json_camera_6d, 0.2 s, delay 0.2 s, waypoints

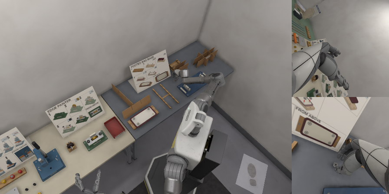R 301 -193 2159, -5 54 84, -32 -80 50, 30, tips 15 28 134, 26 74 136, 7 74 135, -11 43 72. L -325 437 1188, -18 -91 38, 98 -14 12, 104, tips 9 10 133, 25 -112 135, 7 -113 135, -11 -113 131. Base. Camera 1735, 4 -54 -84
{"right": {"position": [0.301, -0.193, 2.159], "rotation": [-0.945, 0.247, -0.213, -0.322, -0.803, 0.501], "gripper": 0.030, "thumb": [0.015, 0.028, 0.134], "index": [0.026, 0.074, 0.136], "middle": [0.007, 0.074, 0.135], "ring": [-0.011, 0.043, 0.072]}, "left": {"position": [-0.325, 0.437, 1.188], "rotation": [0.055, -0.390, -0.919, 0.982, -0.144, 0.120], "gripper": 0.104, "thumb": [0.009, 0.010, 0.133], "index": [0.025, -0.112, 0.135], "middle": [0.007, -0.113, 0.135], "ring": [-0.011, -0.113, 0.131]}, "base": [0.000, 0.000, 0.000]}

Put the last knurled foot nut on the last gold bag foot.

{"right": {"position": [0.302, -0.193, 2.162], "rotation": [-0.945, 0.247, -0.212, -0.322, -0.802, 0.502], "gripper": 0.030, "thumb": [0.015, 0.028, 0.134], "index": [0.026, 0.074, 0.135], "middle": [0.007, 0.074, 0.135], "ring": [-0.011, 0.043, 0.072]}, "left": {"position": [-0.325, 0.437, 1.188], "rotation": [0.056, -0.389, -0.919, 0.982, -0.143, 0.121], "gripper": 0.104, "thumb": [0.009, 0.010, 0.133], "index": [0.025, -0.112, 0.135], "middle": [0.007, -0.113, 0.135], "ring": [-0.011, -0.113, 0.131]}, "base": [0.000, 0.000, 0.000]}
